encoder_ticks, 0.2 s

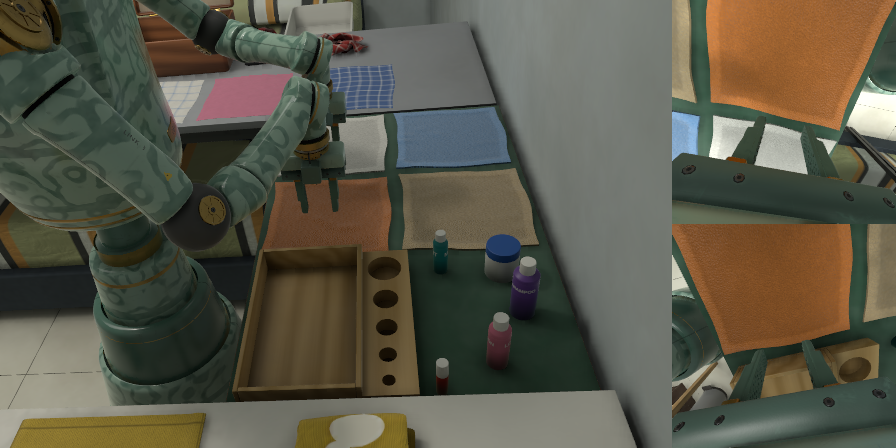R joints 35 13 -58 93 76 -123 20, 381 -52 865, 0 0 -100, 99 -16 0, 45. L joints 34 25 -52 95 79 -118 -9, 404 144 861, -1 1 -100, -99 15 1, 45. Torso joints 428. Base. Camera 387 -948 1537, 2 78 -63, 99 -10 -10
2442,2197,1386,3111,2909,649,2275,45,2431,2328,1451,3134,2943,700,1943,45,428,0,0,2048

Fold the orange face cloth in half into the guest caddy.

2465,2211,1360,3131,2930,652,2301,45,2456,2348,1420,3155,2962,710,1966,45,403,0,0,2048
